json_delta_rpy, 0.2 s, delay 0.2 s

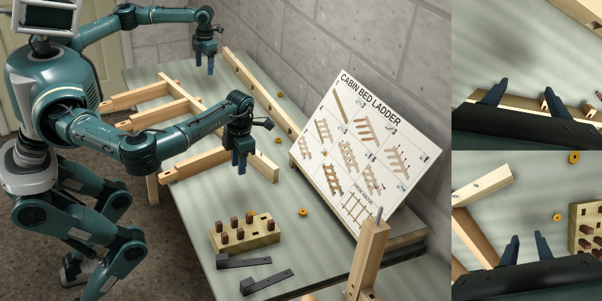R 477 -406 116, 0 0 -100, 6 -100 0, 32. L 584 212 114, -4 -1 -100, 23 -97 0, 75. Base. Camera 69 -1371 964, 28 74 -60, 93 -36 0

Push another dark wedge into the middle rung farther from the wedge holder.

{"right": {"position": {"x": -9.6, "y": -47.1, "z": -0.3}, "rotation": {"roll": 0.2, "pitch": 0.1, "yaw": -1.3}}}
